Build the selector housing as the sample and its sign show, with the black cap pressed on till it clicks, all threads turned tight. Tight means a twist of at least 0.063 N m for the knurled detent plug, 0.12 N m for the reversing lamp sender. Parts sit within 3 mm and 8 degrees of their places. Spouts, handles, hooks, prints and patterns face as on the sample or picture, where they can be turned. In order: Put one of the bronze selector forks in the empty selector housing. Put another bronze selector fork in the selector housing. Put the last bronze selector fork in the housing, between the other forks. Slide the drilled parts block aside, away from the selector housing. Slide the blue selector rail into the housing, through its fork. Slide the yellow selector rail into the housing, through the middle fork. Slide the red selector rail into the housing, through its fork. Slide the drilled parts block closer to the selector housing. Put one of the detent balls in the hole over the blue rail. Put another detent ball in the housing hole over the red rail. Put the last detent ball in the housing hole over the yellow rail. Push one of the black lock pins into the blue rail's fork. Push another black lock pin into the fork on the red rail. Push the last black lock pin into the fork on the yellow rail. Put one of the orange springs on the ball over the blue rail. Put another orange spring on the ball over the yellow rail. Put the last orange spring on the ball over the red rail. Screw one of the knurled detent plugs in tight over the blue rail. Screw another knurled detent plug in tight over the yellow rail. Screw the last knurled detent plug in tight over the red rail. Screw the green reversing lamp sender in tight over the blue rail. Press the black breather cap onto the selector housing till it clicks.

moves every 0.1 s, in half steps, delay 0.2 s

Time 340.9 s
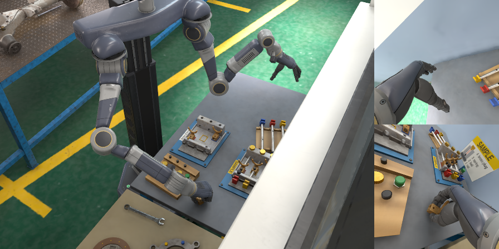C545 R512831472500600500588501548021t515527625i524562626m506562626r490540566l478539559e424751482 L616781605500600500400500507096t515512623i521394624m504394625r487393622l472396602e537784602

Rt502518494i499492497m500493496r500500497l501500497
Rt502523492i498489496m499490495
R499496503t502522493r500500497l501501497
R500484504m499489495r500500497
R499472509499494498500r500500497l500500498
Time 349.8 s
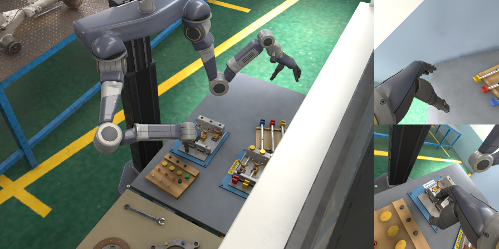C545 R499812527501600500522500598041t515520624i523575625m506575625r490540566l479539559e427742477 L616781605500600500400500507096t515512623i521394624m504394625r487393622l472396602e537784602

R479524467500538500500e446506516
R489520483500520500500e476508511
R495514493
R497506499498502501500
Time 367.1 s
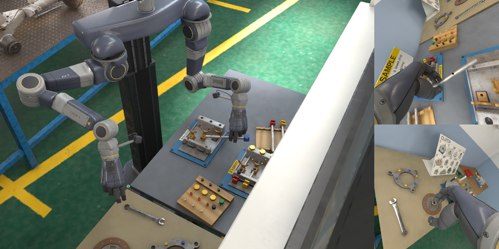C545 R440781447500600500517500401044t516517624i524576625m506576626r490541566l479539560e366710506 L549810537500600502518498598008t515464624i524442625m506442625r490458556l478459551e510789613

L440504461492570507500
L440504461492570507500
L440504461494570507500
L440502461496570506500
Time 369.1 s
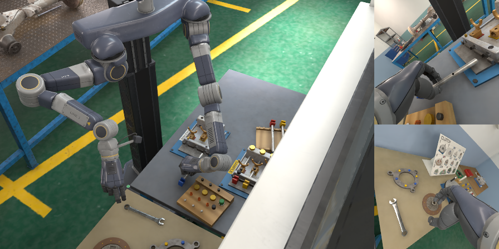C545 R440781447500600500517500401044t516517624i524576625m506576626r490541566l479539560e366710506 L501828504483598511584521449008t515464624i524442625m506442625r490458556l478459551e525759553

L501496504
hold
hold
hold
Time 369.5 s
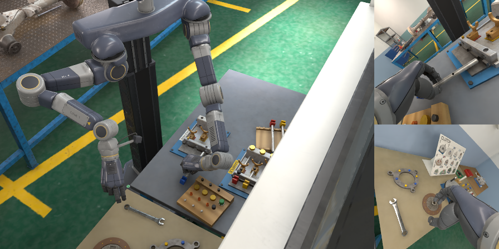C545 R440781447500600500517500401044t516517624i524576625m506576626r490541566l479539560e366710506 L502828506483598511584521449008t515464624i524442625m506442625r490458556l478459551e526762556

hold
L500496504499500498500
L500498506497500497500
L500498506495502493500
L498498507493502488500
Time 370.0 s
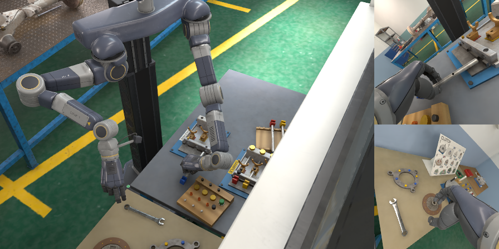C545 R440781447500600500517500401044t516517624i524576625m506576626r490541566l479539560e366710506 L503828507484598510584519449008t515464624i524442625m506442625r490458556l478459551e526763557

L499498509492500486500
L500498511491500486500
L502498510491500488500
L504498511495500491500
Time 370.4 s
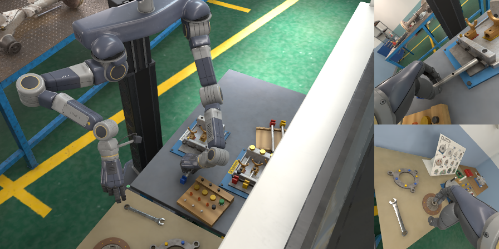C545 R440781447500600500517500401044t516517624i524576625m506576626r490541566l479539560e366710506 L503828507492600506585510448008t515464624i524442625m506442625r490458556l478459551e526767561

L504498511
L505498513
L507496512
L507496512
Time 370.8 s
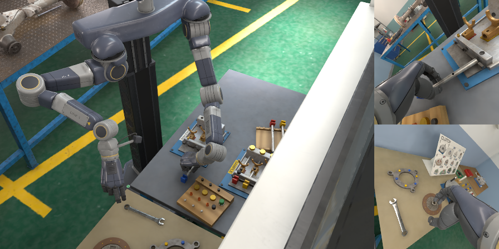C545 R440781447500600500517500401044t516517624i524576625m506576626r490541566l479539560e366710506 L504829509497600502585503448008t515464624i524442625m506442625r490458556l478459551e527771565

L505496513t501482493m500511495r500499500
L505496513
L506496511
L506498511
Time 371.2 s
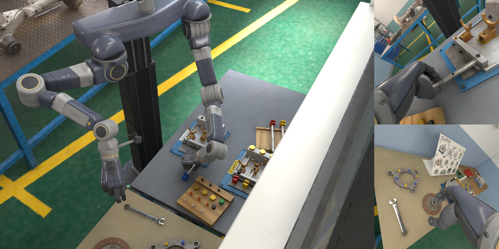C545 R440781447500600500517500401044t516517624i524576625m506576626r490541566l479539560e366710506 L505829512497600502585504448008t515464624i524442625m507442625r490458556l478459551e528773568

hold
hold
hold
L506496511
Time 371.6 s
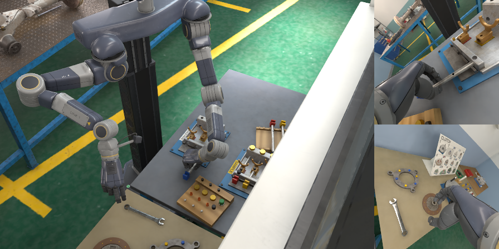C545 R440781447500600500517500401044t516517624i524576625m506576626r490541566l479539560e366710506 L506829513497600502585504448008t515465624i524442625m507442625r490457556l478459551e528774569

L510496520
L514496527
L518496530499500498500
L518496532
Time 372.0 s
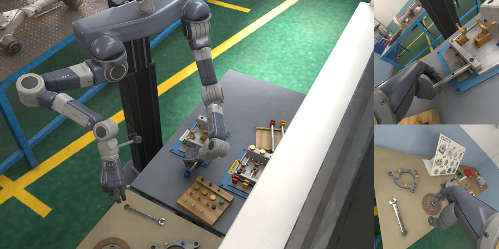C545 R440781447500600500517500401044t516517624i524576625m506576626r490541566l479539560e366710506 L508829516497600502585504448008t515465624i524442625m507442625r490457556l478459551e529776573

L516498532
L516498532498498501500
L518496532
L518496530500500500500
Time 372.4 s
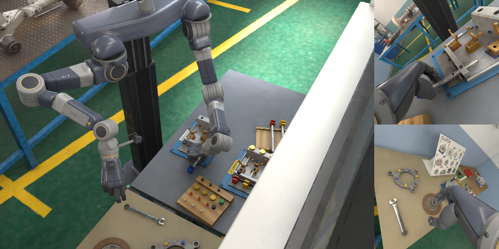C545 R440781447500600500517500401044t516517624i524576625m506576626r490541566l479539560e366710506 L511829522498600501586503448008t515465624i524442625m507442625r490457556l478459551e530779579

L514498527
L510498522
L509498518
L510496515
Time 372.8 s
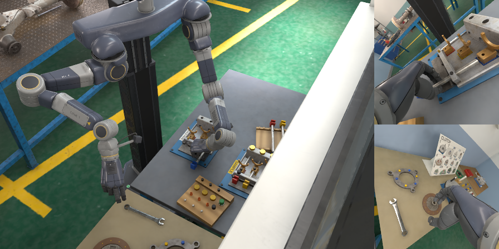C545 R440781447500600500517500401044t516517624i524576625m506576626r490541566l479539560e366710506 L515828527498600501586503448008t515465624i524442625m507442625r490457556l478459551e530781583

L508496514
L504498511
L502498506
hold
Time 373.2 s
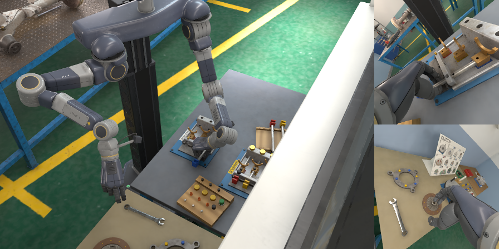C545 R440781447500600500517500401044t516517624i524576625m506576626r490541566l479539560e366710506 L516828530498600501586503448008t515465624i524442625m507442625r490457556l478459551e529783587

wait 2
L501498502t501490497i499505498m499505497
Lt499500500i500501500m500501500
Lt500502500i500499500m500499500
Lt500503500i500497500m500498500
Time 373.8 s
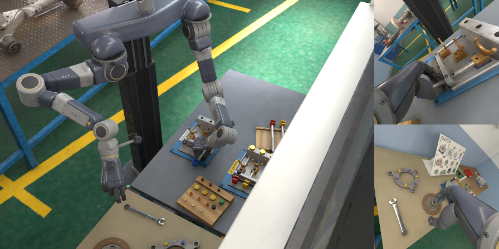C545 R440781447500600500517500401044t516517624i524576625m506576626r490541566l479539560e366710506 L516829530498600502585503448008t515465624i524442625m507442625r490457556l478459551e530783586

L496496495t500503500i500496500m500496500
L491498486501500497500t500507500i500492500m500491500r500501502l500501501
L482498475t500510500i500489500m500488500r500503503l501502505
L476498464503500497500r500502506l500501504
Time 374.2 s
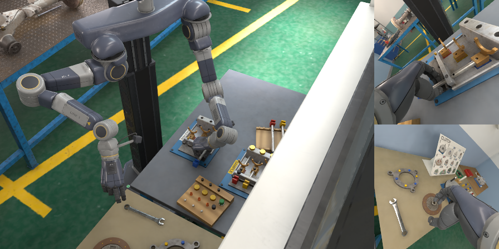C545 R440781448500600500517500401044t516517624i524576625m506576626r490541566l479539560e366710506 L516828529498600502586502448016t514469624i524438625m507438626r490457556l478459551e530782585

L474498460503500497500r500501504l500501503
L475498462501500497500l500500502
L481498471501500497500r500500502
L489498483t501501500r500500502l501500502
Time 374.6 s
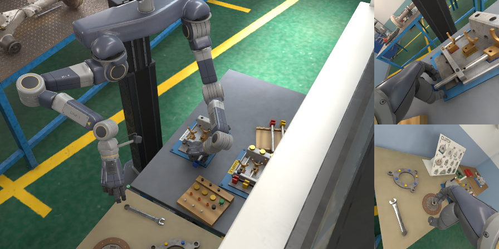C545 R440781447500600500517500401044t516517624i524576625m506576626r490541566l479539560e366710506 L512828522501600504586502448035t514478624i524428625m507428626r490460561l478460555e530779578

L495498493r500500502
L497500499r500500502l500500502
Lr500500502l500500502
Lr500500502
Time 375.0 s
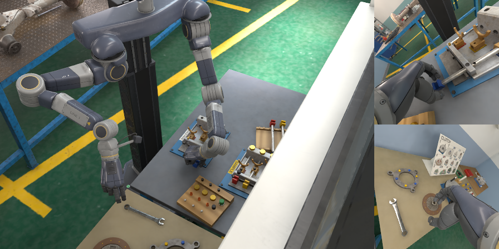C545 R440781447500600500517500401044t516517624i524576625m506576626r490541566l479539560e366710506 L509828517502600505586501448036t515479624i524428625m507427626r490460564l479461557e529776573

L501498502
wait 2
L503500501504500511500
L506502500506500521500t500496500i500504500m499505500
L504502500504500516500t500495500i500505500m499506500
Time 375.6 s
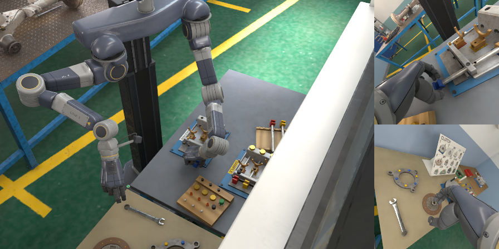C545 R440781447500600500517500401044t516517624i524576625m506576626r490541566l479539560e366710506 L508828517502600505586501448036t515479624i524428625m507427626r490460566l478461559e529776573

Li500505500m500506500
L501498502t500496500i500505500m500506499
L501498502500500500500t500496500i500505500m500506500
Lt500496500i500505500m500505500
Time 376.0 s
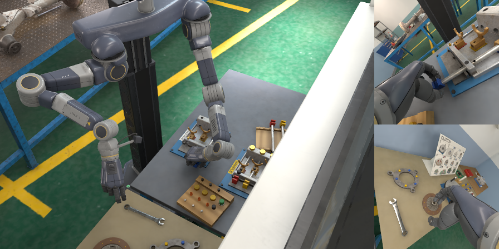C545 R440781447500600500517500401044t516517624i524576625m506576626r490541566l479539560e366710506 L509829517491599508585511448027t515474624i524433625m506433626r490460566l478461559e530774570

Lt500496500i500505500m500505500
Lt500501500i500505500m500500499
Lt500495499i500502499m500503499
Lt501488497i499504498m500505498r500500498l501500498
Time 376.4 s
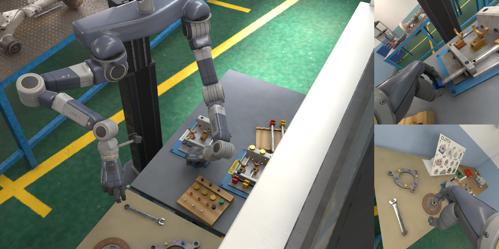C545 R440781447500600500517500401044t516517624i524576625m506576626r490541566l479539560e366710506 L509828517491599508585512448018t515472625i524438626m506439626r490460566l478461559e530774570

Lt501482495i498507497m500508497r500500497
Lt501482494m499508496r500500497l501500497
Li499509497m499509496r500500497
L500496504496500495500r500500497l501500498
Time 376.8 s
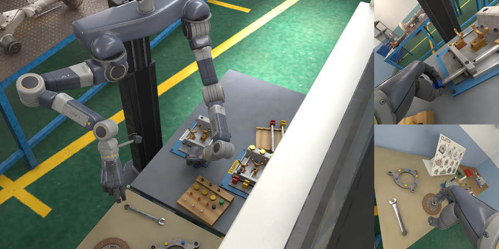C545 R440781447500600500517500401044t516517624i524576625m506576626r490541566l479539560e366710506 L509828517491599508585512448016t515470624i523439625m507439625r490460564l479461558e530774570

L499494509489500489500r500500497l500500498
L504494516489500487500r500500497l500500498
L508494522490500491500
L511494524t502483495r500499497l500499498
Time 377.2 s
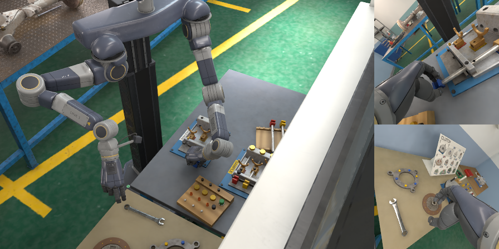C545 R440781447500600500517501401044t516517624i524576625m506576626r490541566l479539560e366710506 L509828517497600503585505448016t515470624i524439625m506439625r490460560l479461555e529777575

L510498520499500498500
L507498512
L503496507r500499499l500499499
hold
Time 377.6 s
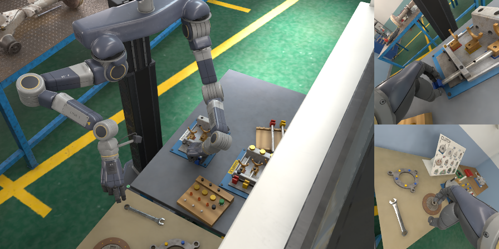C545 R440781448500600500517500401044t516517624i524576625m506576626r490541566l479539560e366710506 L511828521500600500585500448016t515470624i524439625m506439625r490459558l479460553e529779579

L501498502
Lr499499499l500499499
hold
L501496502499500498500
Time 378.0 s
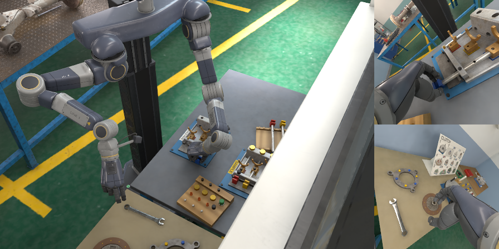C545 R440781447500600500517500401044t516517624i524576625m506576626r490541566l479539560e366710506 L511828522500600501585500448016t515470624i524439625m506439625r490459557l478459552e529779579

L500496504496500495500
L499496509495500491500
L502498512
L505498513
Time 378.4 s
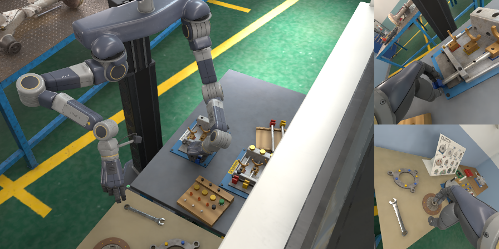C545 R440781447500600500517500401044t516517624i524576625m506576626r490541566l479539560e366710506 L511827522504600498585496448016t515470624i524439625m506439625r490458556l478458551e529780581

L507498512
L507498512
L505498513
L505498513
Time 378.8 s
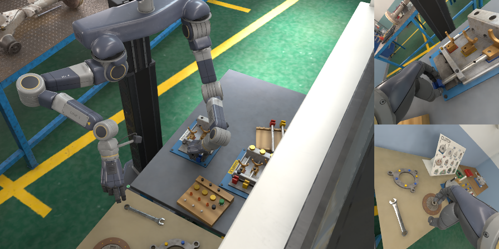C545 R440781447500600500517500401044t516517624i524576625m506576626r490541566l479539560e366710506 L512827524504600498585495448016t515470624i524439625m506439625r490458556l478458551e529781582

L508498514
L507498512
L507498512
L505498513
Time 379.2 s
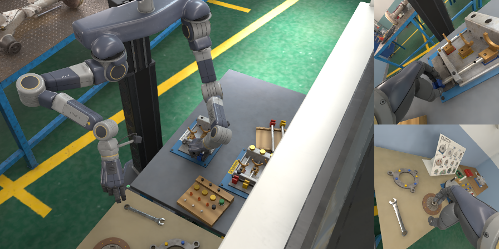C545 R440781447500600500517500401044t516517624i524576625m506576626r490541566l479539560e366710506 L514827526504600498585495448016t515470624i524439625m506439625r490458556l478458551e529782584

L505498513
L506496511
L506498511
L507498512
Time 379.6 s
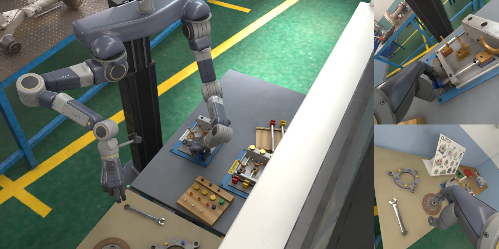C545 R440781447500600500517500401044t516517624i524576625m506576626r490541566l479539560e366710506 L515827528504600498585495448016t515470624i524439625m506439625r490458556l478458551e529783587

L508498514
L507498512
L504498511
L504498509
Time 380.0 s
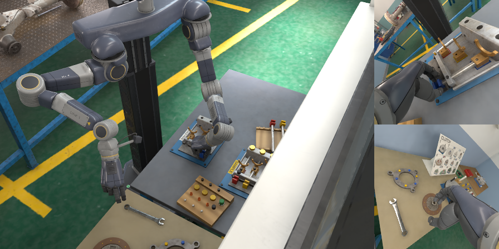C545 R440781447500600500517500401044t516517624i524576625m506576626r490541566l479539560e366710506 L516827531504600498585496448016t515470624i524439625m506439625r490458556l478458551e529783588

L503498507
hold
hold
hold
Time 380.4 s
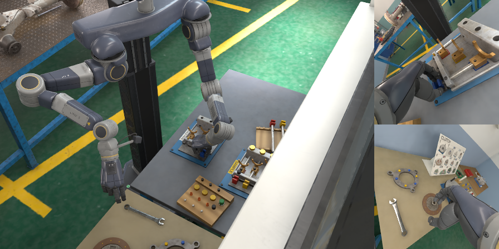C545 R440781447500600500517501401044t516517624i524576625m506576626r490541566l479539560e366710506 L517827531504600498585495448016t515470624i524439625m506439625r490458556l478458551e528784589

Lt502490498i499505499m500505499
L502496506t500499500i500501500m500501500
Lt500501500i500499500m500499500
L501496504t500502500i500497500m500497500
L501486504t500503499i501496499m500496499e510496498
L502474506500500500500t500499500i501500500m500501500e517494500
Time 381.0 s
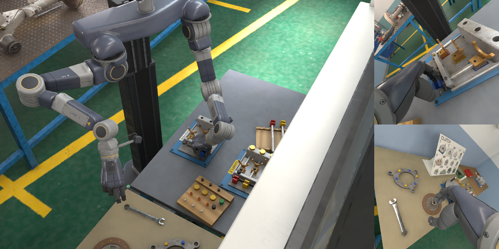C545 R440781447500600500517500401044t516517624i524576625m506576626r490541566l479539560e366710506 L517827531504600498585495448019t515472625i523438625m506438626r490458556l478458551e528784589

L508464505498494501500t500502500i501496500m500497500e529492504
L515458505498484501500t500501500m500497500r500500503l501502502e538492509
L532462511499464498500r500501504l500501503e524500523
L550470520499446498500m500498500r500502507l501502505
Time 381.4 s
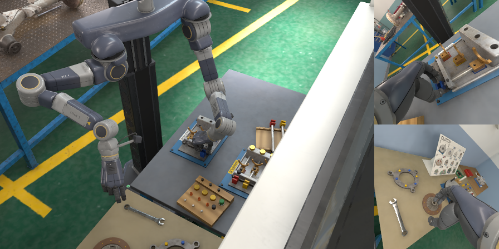C545 R440781448500600500517500401044t516517624i524576625m506576626r490541566l479539560e366710506 L518821532504600497587495451024t515473624i524435625m506435626r490458556l478458551e532783590

L562480522499434498500r500501505l500501503
L566486522501430497500
L569492523501430497500r500500502l500500502
L569494523500428496500r500500502
